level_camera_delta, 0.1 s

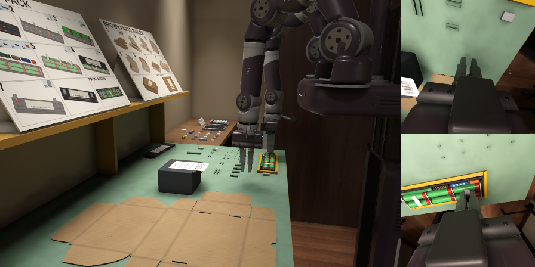R 300 338 1282, -1 100 0, 23 0 97, 11. L 155 327 991, 0 100 0, 97 0 -24, 13. Base. Camera 384, 0 21 98, 100 -1 0

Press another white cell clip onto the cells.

R499505499500500500489 L500500500
